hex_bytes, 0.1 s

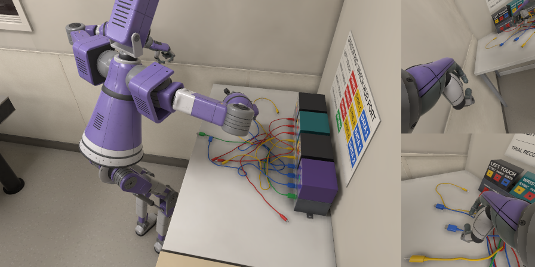R 196 973 1124, -9 95 30, 96 0 27, 14, tips 17 26 107, 17 68 108, 7 43 74, -10 40 66. L -205 852 1453, 19 98 3, -96 19 -19, 7, tips 17 -31 106, 18 -63 108, 6 -43 74, -10 -40 66. Base. Camera 1041, -2 69 72, 100 3 0

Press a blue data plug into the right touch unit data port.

7F17F785382480479FD99800800800800800800800800800800800800800800800800800800ECA800800800800800800800800800800800800800800800
